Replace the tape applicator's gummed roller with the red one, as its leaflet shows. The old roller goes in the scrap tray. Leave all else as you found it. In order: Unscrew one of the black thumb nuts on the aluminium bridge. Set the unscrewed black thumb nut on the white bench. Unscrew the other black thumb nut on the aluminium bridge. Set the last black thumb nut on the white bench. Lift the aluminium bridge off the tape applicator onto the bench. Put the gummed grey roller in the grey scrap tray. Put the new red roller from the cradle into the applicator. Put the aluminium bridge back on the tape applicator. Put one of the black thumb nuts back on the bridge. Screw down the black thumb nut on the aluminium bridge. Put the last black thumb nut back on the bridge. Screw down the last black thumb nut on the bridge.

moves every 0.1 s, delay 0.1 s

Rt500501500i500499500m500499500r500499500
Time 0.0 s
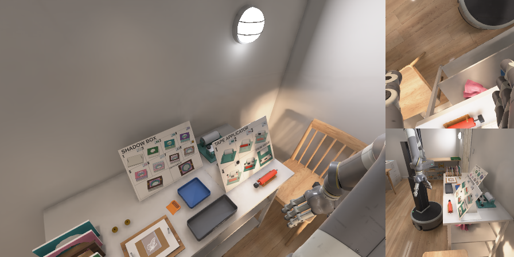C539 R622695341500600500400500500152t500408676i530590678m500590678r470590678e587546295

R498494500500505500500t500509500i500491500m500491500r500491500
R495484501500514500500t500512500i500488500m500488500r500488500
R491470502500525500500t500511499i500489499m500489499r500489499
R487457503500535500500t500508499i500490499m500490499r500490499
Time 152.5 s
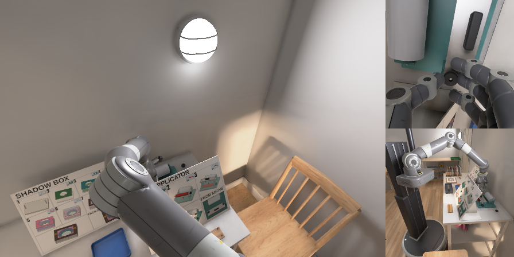C539 R443709390500600500559500419020t500479676i530510676m500522679r470510676e462586308

R500497499500460500500t500498500i500503500m500503500r500503500
R500497500500446500500t500497500i500504500m500504500r500505500
R500497500500443500500t500493499i500512501m500506499r500512501
R500497499500443500500t500494500i500513502m500503499r500512502
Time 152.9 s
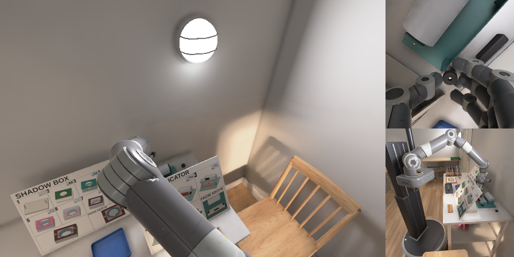C539 R443708389500600500595500469027t500476676i530513676m500526679r470513676e466582311

R500498499500442500500t500497500i500511502m500501499r500510502
R500499500500442500500r500506501
R500500500499443500500i500503501m500499500
R500500500499443500500
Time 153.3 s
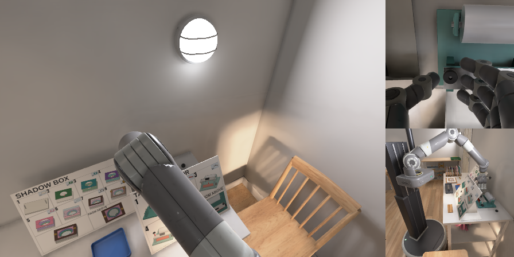C539 R443707389500600501584499555033t500471676i530525678m500528678r470525678e474577317

R501500500500442500500m500499500
R501500500500442501500i500501500r500501500
R501499500499443500500
R501499500499443500500
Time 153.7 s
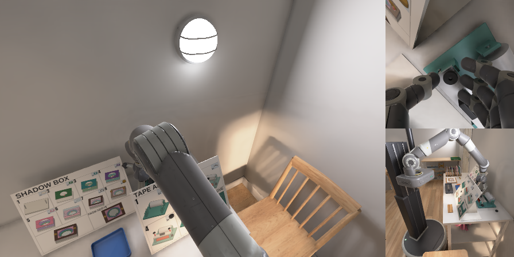C539 R443707389500600500510500600032t500472676i530526678m500527678r470526678e482575323

R500500500500443500500
R501500500500444500500
R501500500499444500500
R501500500499445500500
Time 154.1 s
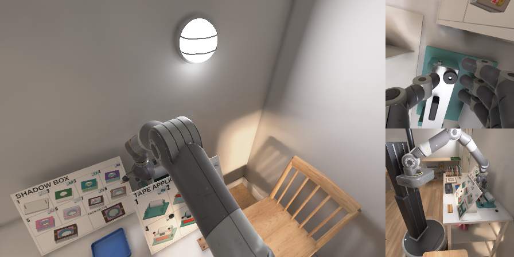C539 R444707389500600500422500563032t500472676i530526678m500527678r470527678e491575330

R500500500500446500500
R500500500500446500500
R500501501500445500500
R500502501500446500500
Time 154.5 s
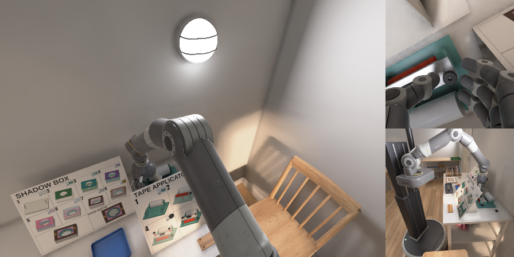C539 R444707389500600500400500494032t500472676i530526678m500527678r470527678e496576334

R500502500499447500500
R500502500499447500500
R500502501500448500500
R500503500500451500500
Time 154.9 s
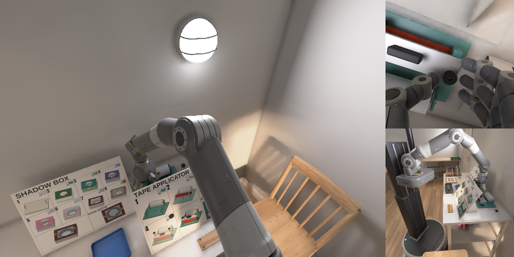C539 R443708390501600500445500416032t500472676i530526678m500527678r470527678e503579339

R500502499500468500500
R500500500
R500499500500499500500
hold
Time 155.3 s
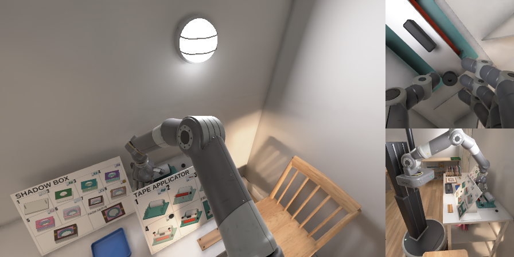C539 R443709389501600500471500404032t500472676i530526678m500527678r470527678e505580340

Rt500503500i500496500m500496500r500497500
Rt500505500i500495500m500494500r500490500
Ri500495500
Rt500505500i500495500m500494500r500496500
Rt500505500i500495500m500498500r500497500
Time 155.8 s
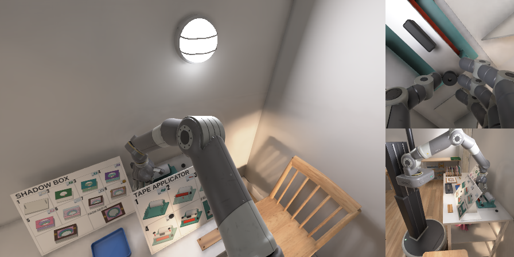C539 R443709389501600500471500404023t500475676i530522678m500522678r470519678e505580340

Rt500501500i500499500m500498499r500499500
Rt500506498i500498499m500495498r500497499
Rt500511495i500496498m500492497r500495498
R500500500500502500500t500514495i500495498m500491497r500494498
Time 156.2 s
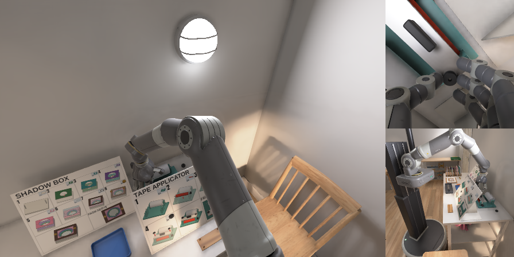C539 R443709390501600500471500404021t500478676i530518677m500522678r470516677e505580340

R500500500500520500500i500495498m500490497r500494498
R501500499500541500500e489494492
R500500498500550500500m500488497
R500500498500552500500i500498500
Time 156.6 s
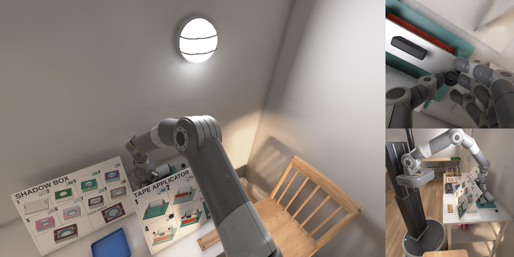C539 R444709390500600500435500424019t500480675i530514676m500523679r470511675e503579339

R500500499500554500500r500499500
R500500499500555500500m500487496
R499500499500555500500
R499500499500554500500
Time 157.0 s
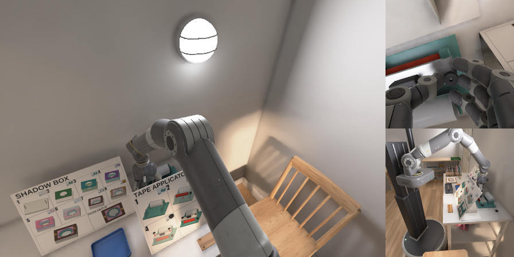C539 R444709390500600499400500498019t500480675i530512676m500523679r470510675e497577335

R499500499500554500500
R499500499500555499500
R499500500500556499500
R499500500501556500500
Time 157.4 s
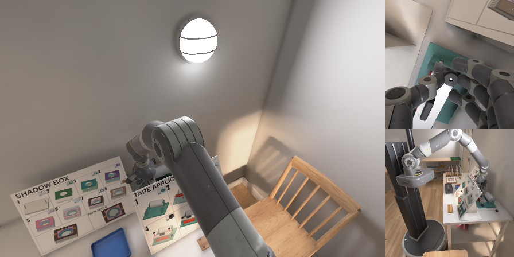C539 R444709389500600499432501573019t500480675i530512676m500522679r470510675e491576330

R499500500501557500500
R499500501500558500500
R499500501500557500500
R499500501500557500500
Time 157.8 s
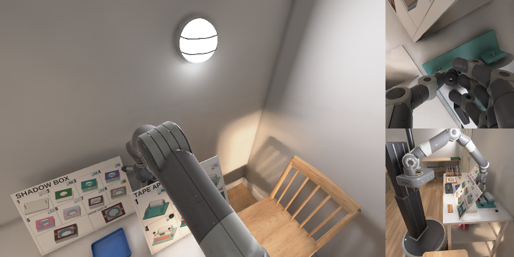C539 R443709389499600500514500599019t500480675i530512676m500522679r470510675e483576325

R500500501500558499500
R500500501500558499500
R500500501501557500500
R501500501501557500500
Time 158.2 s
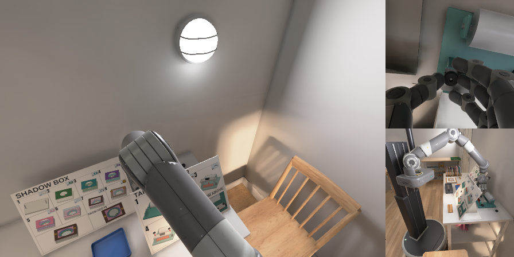C539 R443709389500600500586500551019t500480675i530512676m500522679r470510675e475578319

R501500501500558500500
R501500501500558500500
R502500501500557499500
R502500500500557499500
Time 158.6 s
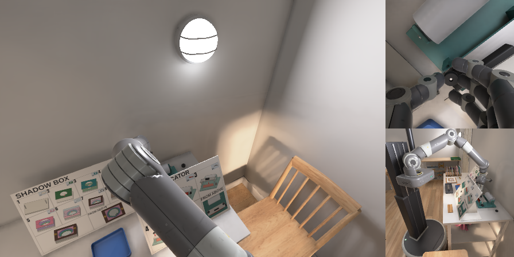C539 R443709389500600500594500465019t500480675i530512676m500522679r470510675e468582313

R502500500500550500500
R502500500500528500500
R501500500500508500500
hold
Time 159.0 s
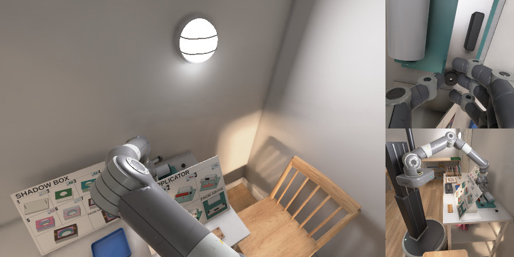C539 R443709390500600500559500419019t500480675i530512676m500522679r470510675e462586309

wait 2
Rr500499500
R501498499500496500500t500505498m500494498
R501497499500476500500t500499500m500501500r500501500
R501496499500454500500t500498500i500502500m500502500r500503500
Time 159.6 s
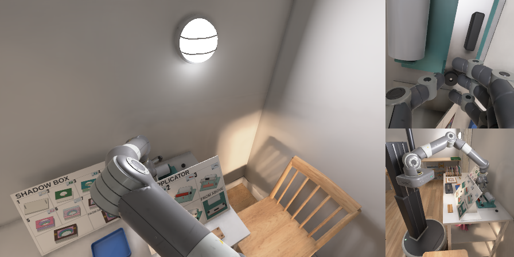C540 R443709389500600500565500424020t500479675i530512676m500523679r470509675e464585309

R501496499500444500500t500498500i500504500m500503500r500504500
R500497499500442500500t500497500i500505500m500504500r500505500
R499498499500442500500t500494500i500510501m500505500r500511501
R500499500500442500500t500494500i500510502m500502499r500512502
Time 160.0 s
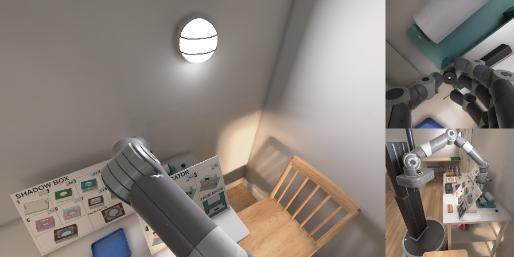C539 R443707389500600500599500488025t500477676i530515676m500525679r470513675e469580313

R500499500500442500500t500496500i500508502m500500499r500510502
R500500499499443500500i500505501r500506502
R500499500499443501500i500503501r500504501
R501500500499443501500
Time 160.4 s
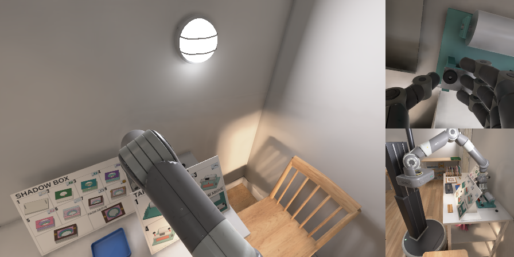C539 R443707389500600500563500578032t500471676i530525678m500527678r470525678e479576321

R501500500500443500500
R500499500500443500500e514498510
R500499500500443500500
R501500500499443500500
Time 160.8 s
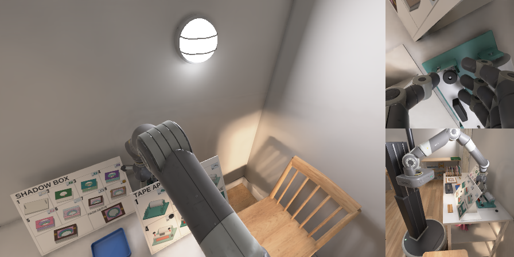C539 R443707389500600500491500600032t500471676i530526678m500527678r470526678e484575325

R502500500499444500500
R501500500500445500500
R500500500500445500500
R500500500500445500500
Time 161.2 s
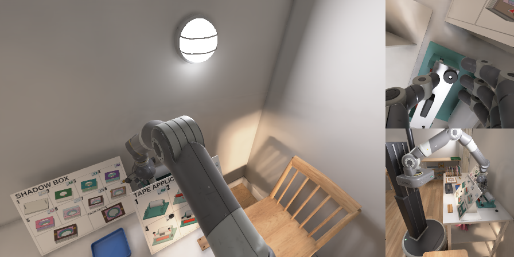C539 R444707389500600500418500557032t500471676i530526678m500527678r470527678e491575330

R500500501499446500500
R500500501499446500500
R500501501500446500500
R500502500500447500500
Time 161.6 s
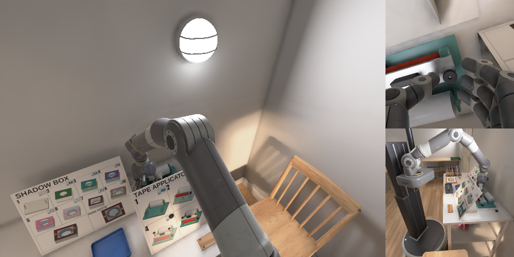C539 R444707390500600500406500466032t500471676i530526678m500527678r470527678e499577336

R500502500500448500500
R500502500500448500500
R500502500500448500500
R500503499499448500500e518511513
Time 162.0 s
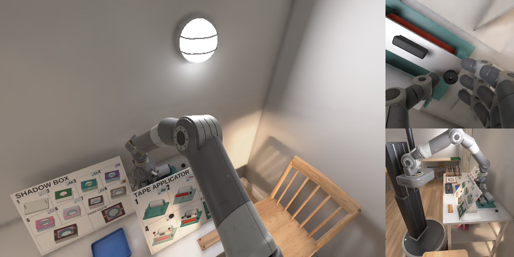C539 R443708390501600500451500413032t500471676i530526678m500527678r470527678e503579339

R500502499499453500500e526517518
R500501501500473501500
R500500501500492501500
R499499499500499500500
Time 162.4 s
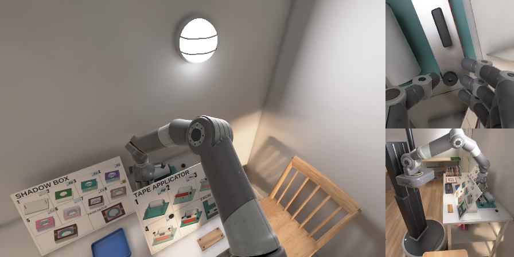C540 R443709389500600500513500401032t500471676i530526678m500527678r470527678e511584344

hold
Rt500505500i500495500m500495500r500495500
Rt500510500m500489500r500490500
R500500500t500505500i500495500m500490500r500494500
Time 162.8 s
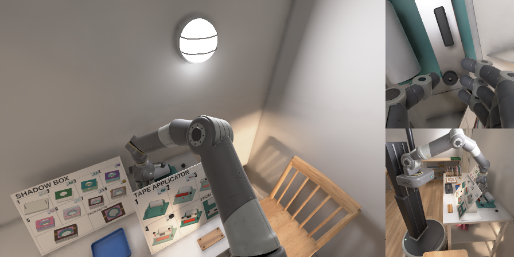C539 R443709390500600500515500401029t500473676i530524678m500525678r470525678e511584344

Rt500505500i500495500m500499500r500495500
Rt500499500i500495500m500501499r500497500
Rt500506498i500498499m500495498r500498499
Rt500511496i500497498m500491497r500496498
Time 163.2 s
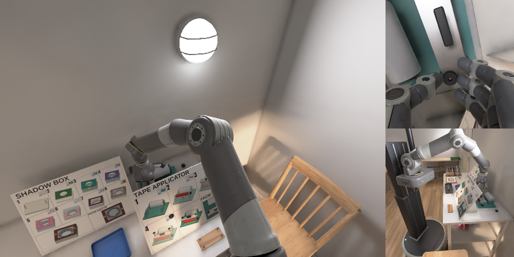C539 R443709390500600500514500401023t500477676i530518678m500523678r470518678e511584344

Rt500515494i500496497m500489497r500494497
R500500500500505500500i500496498m500489497r500495498
R501500499500525500500t500512495e484490490
R501500498500544500500t500511496m500488497r500499500
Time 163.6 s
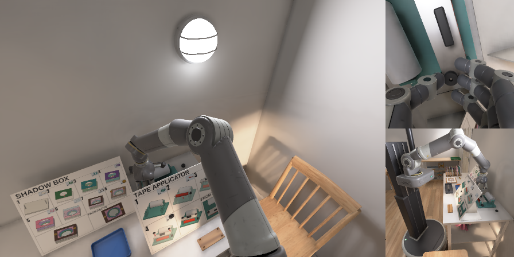C540 R443709390500600500511500401019t500480675i530515676m500523678r470513675e511584344

R500500498500552500500
R500500498500554500500e485492490
R500500498500554499500
R499500498500553499500
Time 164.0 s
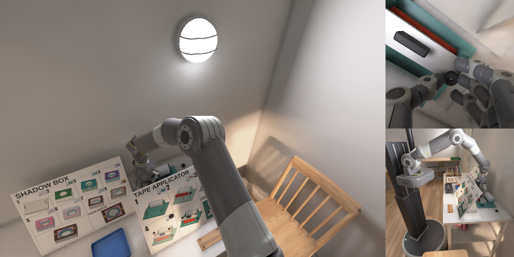C540 R443709390500600500441500419019t500480675i530514675m500523679r470512675e503580339

R499500498500553500500
R499500498500553500500
R499500498500554500500
R498500498500555500500
